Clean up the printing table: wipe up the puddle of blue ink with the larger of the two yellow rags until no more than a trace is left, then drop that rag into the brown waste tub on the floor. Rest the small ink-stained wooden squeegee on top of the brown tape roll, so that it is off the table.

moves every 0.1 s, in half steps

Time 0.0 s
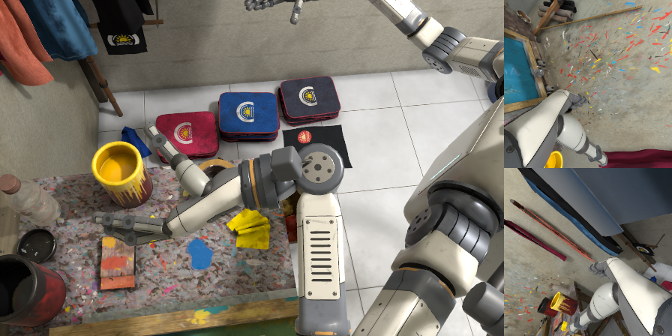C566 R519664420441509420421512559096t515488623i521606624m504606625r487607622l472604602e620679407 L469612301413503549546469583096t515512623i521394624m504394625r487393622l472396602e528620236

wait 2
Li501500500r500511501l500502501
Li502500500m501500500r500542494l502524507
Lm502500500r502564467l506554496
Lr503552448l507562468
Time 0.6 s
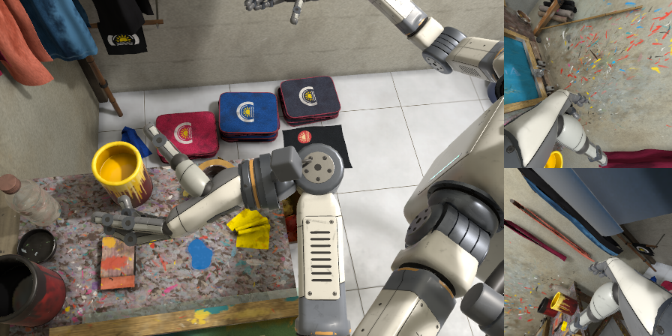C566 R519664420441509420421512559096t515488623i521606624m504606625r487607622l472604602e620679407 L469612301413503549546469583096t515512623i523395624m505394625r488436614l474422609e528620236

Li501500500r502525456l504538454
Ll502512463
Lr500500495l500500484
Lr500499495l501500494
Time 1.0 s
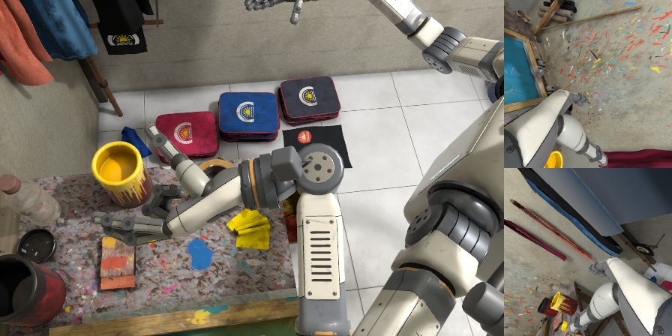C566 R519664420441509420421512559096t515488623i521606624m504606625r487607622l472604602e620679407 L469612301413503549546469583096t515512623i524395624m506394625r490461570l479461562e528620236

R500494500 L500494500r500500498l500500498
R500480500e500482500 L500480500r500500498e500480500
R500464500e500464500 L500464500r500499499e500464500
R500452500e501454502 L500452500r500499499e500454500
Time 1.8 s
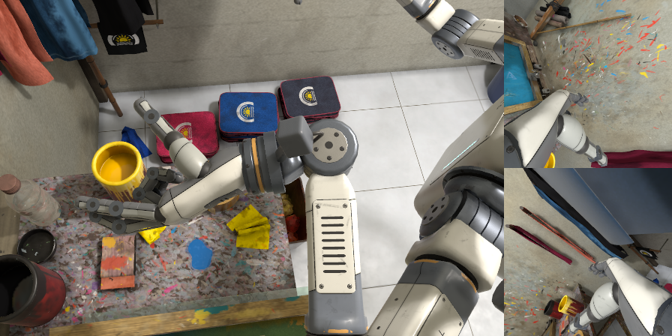C566 R519650420441509420421512559096t515488623i521606624m504606625r487607622l472604602e620666407 L469598301413503549546469583096t515512623i524395624m506394625r490460566l478461560e528606236

hold
L500500500
hold
hold
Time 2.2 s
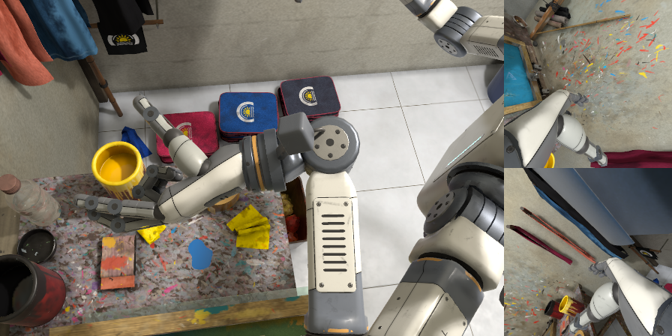C566 R519649420441509420421512559096t515488623i521606624m504606625r487607622l472604602e620664407 L469598301413503549546469583096t515512623i524395624m506394625r490460566l478461560e528605236

hold
hold
Le494512502
Le491518505
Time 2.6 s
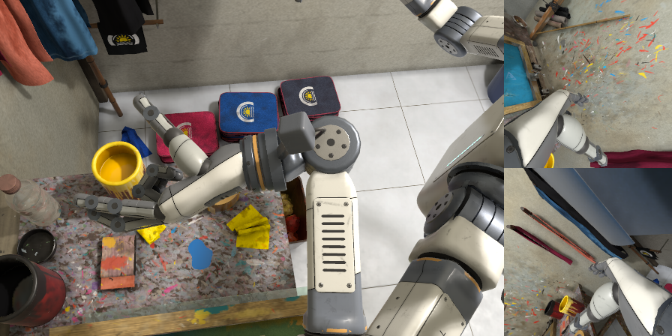C566 R519649420441509420421512559096t515488623i521606624m504606625r487607622l472604602e620664407 L469597301413503549546469583096t515512623i524395624m506394625r490460566l478461560e528606236

hold
Le495510504
hold
Lt500498501i500503501m500502500e494512506
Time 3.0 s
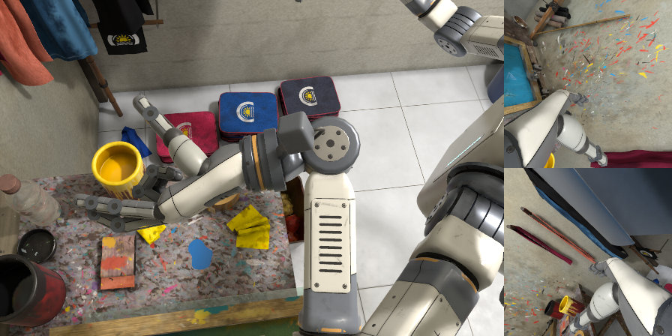C566 R519649420441509420421512559096t515488623i521606624m504606625r487607622l472604602e620664407 L469597301413503549546469583096t515512623i524395624m506394625r490460566l478461560e527609237

L498510507505502496500t500488501i500515501m500512500
L493528515513506487500t500489501
L488548527524512479500t500487501i500511500m500512500
L481572538533518467500t500488500i500510500m500512500
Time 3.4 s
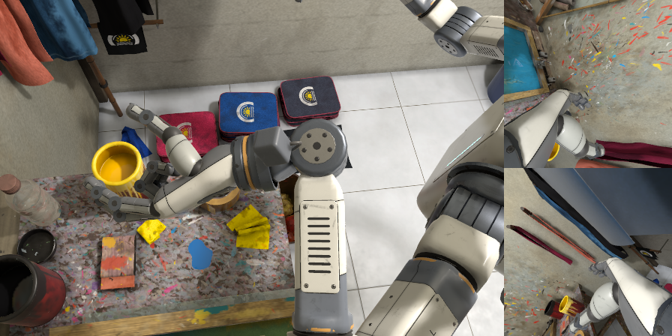C566 R519649420441509420421512559096t515488623i521606624m504606625r487607622l472604602e620664407 L467603304415505553546457578078t515500624i524410626m506406625r490460566l478461560e526611237

L481590549545522459500t500488500i500511500m500512500
L482606557557522451500t500492500i500504500m500508500l501500499
L489608561566520446500t500489499i500504499m500505499r500500499l501499498
L499602559572516444500t500497500i500502500m500504500r500499500l500499500
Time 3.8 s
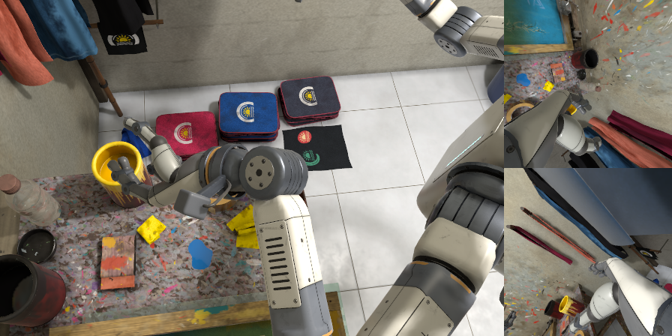C566 R519649420441509420421512559096t515488623i521606624m504606625r487607622l472604602e620664407 L464627318428506569530413538052t515486624i524419625m506418625r490460566l479461559e527617236

L506590555573510443500t500498500i500502500m500502500r500499500
L511578551573506443500t501485498i499509499m500510499r500500498l500500499
L513566544576500444500t500498500i500502500m500501500r500501500l500501500
L516556539576494444500t500503500i500499500e514536493
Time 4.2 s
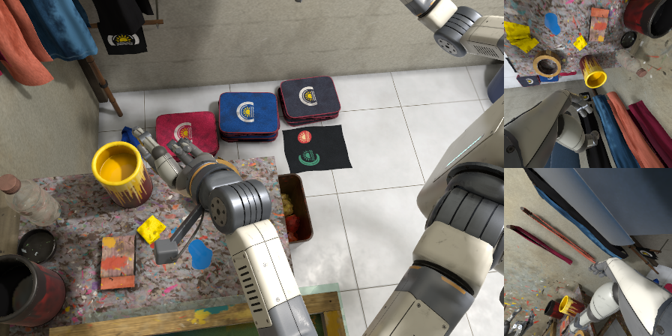C566 R519649420441509420421512559096t515488623i521606624m504606625r487607622l472604602e620664407 L466642328429494570492402483040t516479624i523424625m506424625r490460565l478461559e529625234

L515546533576490444500r500500501e515536495
L513542525576488444500e518544496
L510534518575486447500
L508530512572482446500
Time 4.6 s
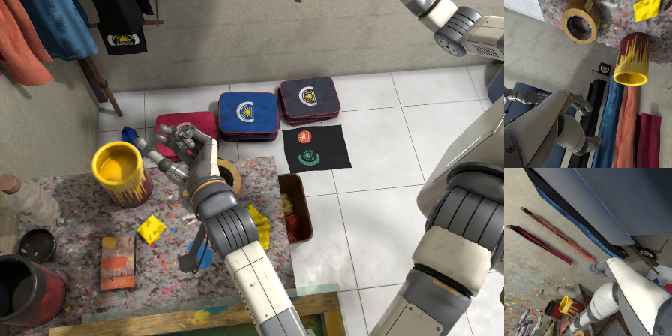C566 R519649420441509420421512559096t515488623i521606624m504606625r487607622l472604602e620664407 L468651332418488556463436433050t515486624i523421625m506421625r490460566l478461559e533635234

L506526506572480446500e537584510
L504526501572478446500e543582515
L502526495571476448500e548576517
L503526490571476448500e542556513
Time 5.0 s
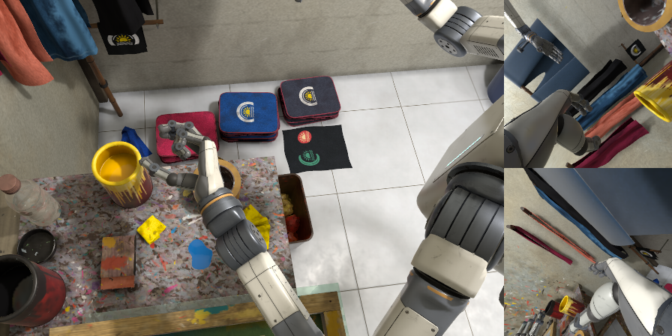C566 R519649420441509420421512559096t515488623i521606624m504606625r487607622l472604602e620664407 L468656331407498536464497407050t515486624i523421625m506421625r490460566l478461559e542653237

L503526484570476451500e536536507
L503528478570474451500e539538510
L506530475572472450500e552552522
L509534471572470450500
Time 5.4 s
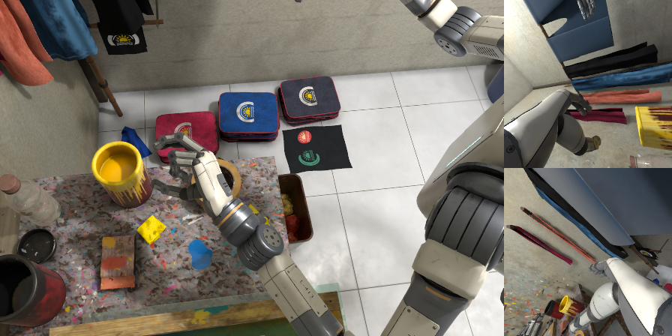C566 R519649420441509420421512559096t515488623i521606624m504606625r487607622l472604602e620664407 L469664325404518520493556417050t515486624i523421625m506421625r490460566l478461559e552663240

L511536471573470454500
L516538471574470456500
L522540471574468456500
L528542471574466458500
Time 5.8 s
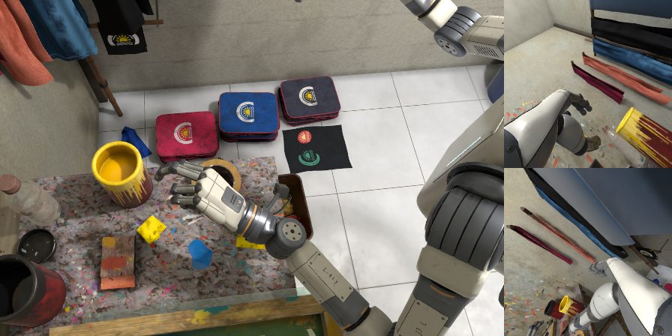C566 R519649420441509420421512559096t515488623i521606624m504606625r487607622l472604602e620664407 L472672319408537515528585456050t515486624i523421625m506421625r490460566l478461559e568675250

L533542472575464459500e578532556
L538542474576464461500e565520547
L545542478576462463500e541508526
L553540482575460466500e515500506
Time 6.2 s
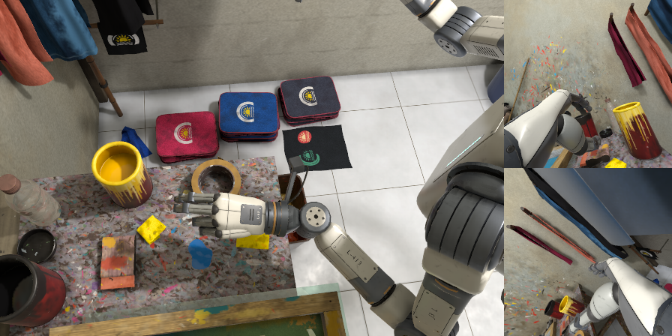C566 R519649420441509420421512559096t515488623i521606624m504606625r487607622l472604602e620664407 L483683313418554518557578525050t515486624i523421625m506421625r490460566l478461559e581679260

L561540486575458466500e511502509
L568538489575456466500e507506514
L572540494572456469500e500506513
L573546496566456471500e494504508
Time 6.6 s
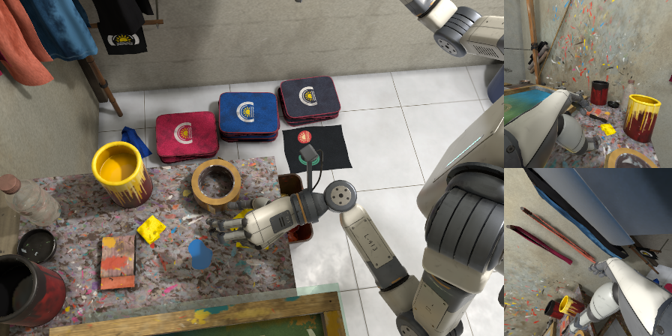C566 R519649420441509420421512559096t515488623i521606624m504606625r487607622l472604602e620664407 L498692312424560524553535577050t515486624i523421625m506421625r490460566l478461559e583680262

L564558495549466477500e499500503
L544566493526482489500e501496491
L527564493511492494500e504496488
L514548493e504496494
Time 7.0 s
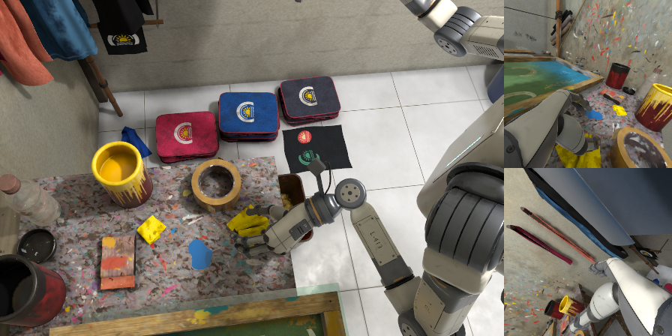C566 R519649420441509420421512559096t515488623i521606624m504606625r487607622l472604602e620664407 L507705311425561525543516589050t515486624i523421625m506421625r490460566l478461559e583679261

L507528496
L502510499500500500500
L500502500
hold
Lt500498500i500501500m500501500
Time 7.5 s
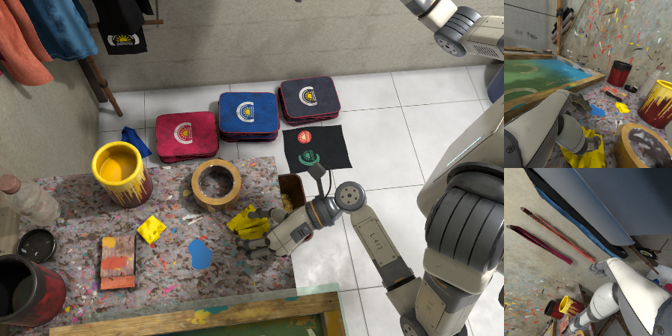C566 R519649420441509420421512559096t515488623i521606624m504606625r487607622l472604602e620664407 L508707310425561525543516589050t515486624i523421625m506421625r490460566l478461559e584679261

L501510497t500494500i500505500m500505500
L504526494
L506536494i500505500m500505500
L507540496t500495500i500502500m500502500
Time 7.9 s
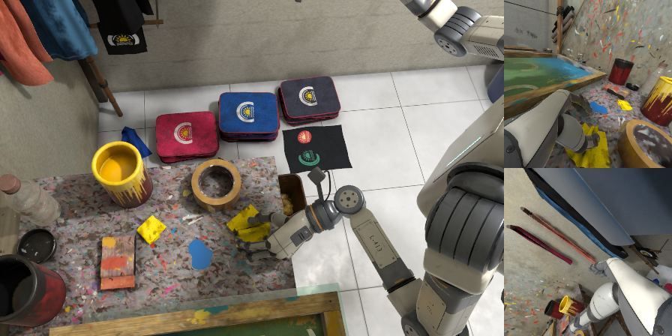C566 R519649420441509420421512559096t515488623i521606624m504606625r487607622l472604602e620664407 L509712309425561525543516589040t515481624i523426625m506426625r490460566l478461559e585679261

L504538499t501486498i500506499m500506499r500500497l501499498
L502532499t500496500i500503500m500502500r500500499l501499500
L500520500t499503500i500499500m501499500r500500501
Lt499508501i500497501l500500501
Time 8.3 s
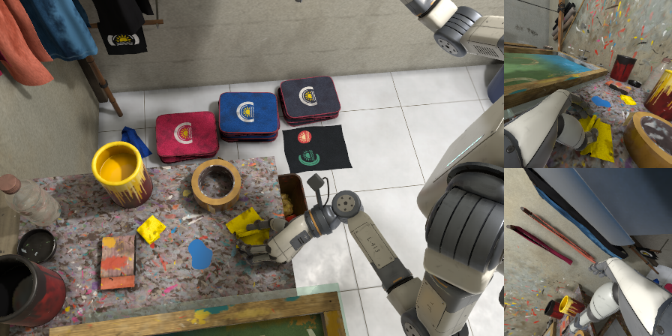C566 R519649420441509420421512559096t515488623i521606624m504606625r487607622l472604602e620664407 L509718309425561525543516589028t517473624i523429625m506430624r490460565l479461559e585679262

Lt498508501
Lt497508501m500497501l500500501
Lt496508501
Lt495509501
Lt494509500m499498501l500500501
Lt496498501i500506500m499504501
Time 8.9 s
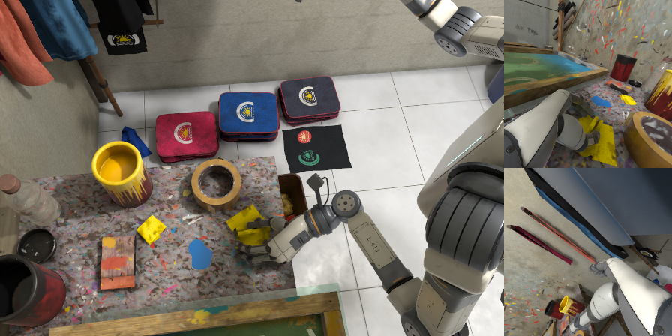C566 R519649420441509420421512559096t515488623i521606624m504606625r487607622l472604602e620664407 L509718309425561525543516589036t518478624i523427626m507426625r490460566l479461560e585679262

Lt497497500m500505500
Li500507500
Lt497495499i500507499m500507499l500500499
Lt497496500i500507500
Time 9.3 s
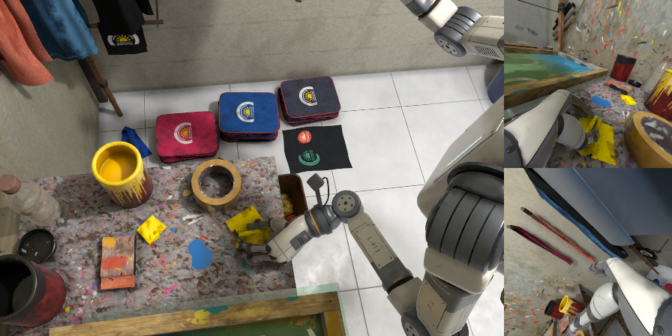C566 R519649420441509420421512559096t515488623i521606624m504606625r487607622l472604602e620664407 L509718309425561525543516589026t518474624i523436625m508429626r490460566l479461560e585679262

Li500506500
Lt497497500i500505500m499506499
Lt497496500i500506500m499506500
Lt497496500i500506500
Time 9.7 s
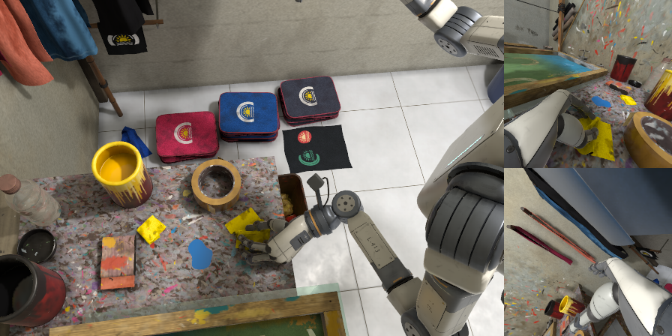C566 R519649420441509420421512559096t515488623i521606624m504606625r487607622l472604602e620664407 L509718309425561525543517589018t517470624i524443626m508430626r490460566l479461559e585679262

Lt498496500i500506500m499507500
Lt498495500i500507500m499508499
Lt499495500i500506499m499508499
Lt499495500i500506499m499509499
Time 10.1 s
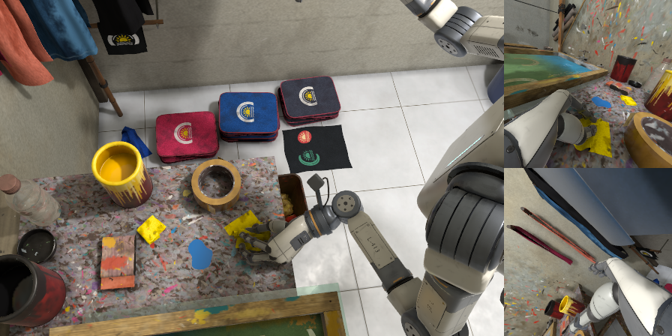C566 R519649420441509420421512559096t515488623i521606624m504606625r487607622l472604602e620664407 L509718309424561525543517589008t516464625i524450625m508432627r490460566l479461559e585679262

Lt499495500
Lt499495499m498509498
Lt500493499m498510498
Lt500492499
